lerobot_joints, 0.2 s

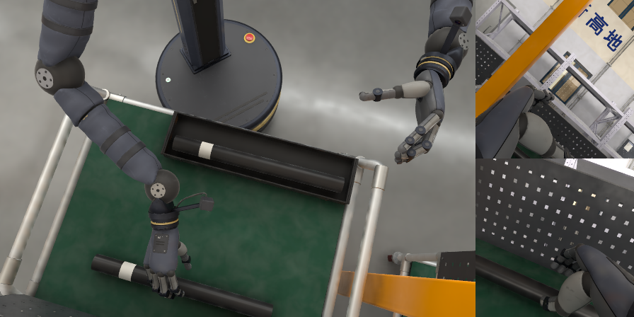R joints 26 42 -39 74 -22 -42 105, 668 -430 885, 56 -5 -83, 63 -63 46, 50, tips 15 14 125, 21 80 126, 4 80 126, -13 80 122, -28 83 110. L joints 61 38 -70 84 9 23 138, 623 18 1209, -13 -99 2, -95 12 -27, 96, tips 15 12 123, 21 -106 124, 4 -106 125, -13 -107 122, -28 -104 102. Torso joints 802. Camera 699 -303 1865, -21 12 -97, 49 87 0
{"right_j1.pos": 25.6, "right_j2.pos": 41.5, "right_j3.pos": -39.3, "right_j4.pos": 73.7, "right_j5.pos": -21.8, "right_j6.pos": -41.5, "right_j7.pos": 105.2, "right_grip.pos": 52, "right_thumb_x.pos": 15.3, "right_thumb_y.pos": 14.3, "right_thumb_z.pos": 124.9, "right_index_x.pos": 21.4, "right_index_y.pos": 79.7, "right_index_z.pos": 125.6, "right_middle_x.pos": 3.6, "right_middle_y.pos": 79.7, "right_middle_z.pos": 125.7, "right_ring_x.pos": -12.7, "right_ring_y.pos": 80.3, "right_ring_z.pos": 121.6, "right_little_x.pos": -27.7, "right_little_y.pos": 82.5, "right_little_z.pos": 109.7, "left_j1.pos": 60.9, "left_j2.pos": 38.4, "left_j3.pos": -69.8, "left_j4.pos": 83.8, "left_j5.pos": 8.8, "left_j6.pos": 23.2, "left_j7.pos": 138.4, "left_grip.pos": 100, "left_thumb_x.pos": 15.0, "left_thumb_y.pos": 12.0, "left_thumb_z.pos": 123.1, "left_index_x.pos": 21.1, "left_index_y.pos": -105.6, "left_index_z.pos": 124.2, "left_middle_x.pos": 4.0, "left_middle_y.pos": -106.2, "left_middle_z.pos": 125.3, "left_ring_x.pos": -12.6, "left_ring_y.pos": -106.9, "left_ring_z.pos": 121.5, "left_little_x.pos": -28.2, "left_little_y.pos": -104.4, "left_little_z.pos": 102.2, "t1.pos": 801.7}

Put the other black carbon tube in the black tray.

{"right_j1.pos": 27.3, "right_j2.pos": 39.3, "right_j3.pos": -39.7, "right_j4.pos": 67.2, "right_j5.pos": -20.9, "right_j6.pos": -37.6, "right_j7.pos": 104.7, "right_grip.pos": 57, "right_thumb_x.pos": 15.4, "right_thumb_y.pos": 12.1, "right_thumb_z.pos": 124.9, "right_index_x.pos": 21.4, "right_index_y.pos": 81.6, "right_index_z.pos": 125.6, "right_middle_x.pos": 3.6, "right_middle_y.pos": 81.6, "right_middle_z.pos": 125.6, "right_ring_x.pos": -12.7, "right_ring_y.pos": 82.8, "right_ring_z.pos": 121.6, "right_little_x.pos": -27.6, "right_little_y.pos": 84.0, "right_little_z.pos": 109.7, "left_j1.pos": 60.9, "left_j2.pos": 38.4, "left_j3.pos": -69.8, "left_j4.pos": 83.7, "left_j5.pos": 8.8, "left_j6.pos": 23.2, "left_j7.pos": 138.4, "left_grip.pos": 100, "left_thumb_x.pos": 15.0, "left_thumb_y.pos": 12.0, "left_thumb_z.pos": 123.1, "left_index_x.pos": 21.1, "left_index_y.pos": -105.6, "left_index_z.pos": 124.2, "left_middle_x.pos": 4.0, "left_middle_y.pos": -106.2, "left_middle_z.pos": 125.3, "left_ring_x.pos": -12.6, "left_ring_y.pos": -106.9, "left_ring_z.pos": 121.5, "left_little_x.pos": -28.2, "left_little_y.pos": -104.4, "left_little_z.pos": 102.2, "t1.pos": 801.7}
